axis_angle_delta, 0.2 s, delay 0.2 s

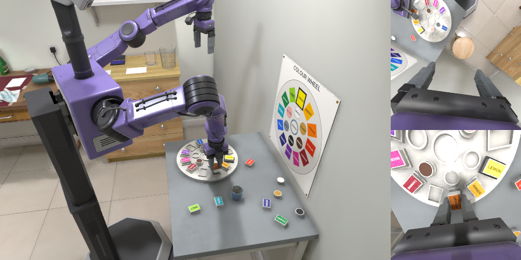R 429 -287 57, 0 0 -100, 97 -26 0, 27. L 587 22 468, 0 0 -100, 0 100 0, 94. Base. Camera -88 -954 864, 43 69 -59, 84 -55 -3

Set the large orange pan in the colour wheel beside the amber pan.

right position: 0.1 0.1 -1.6; gripper: 2.4
left position: 0.0 0.0 0.0
base: 0.0 0.0 0.0
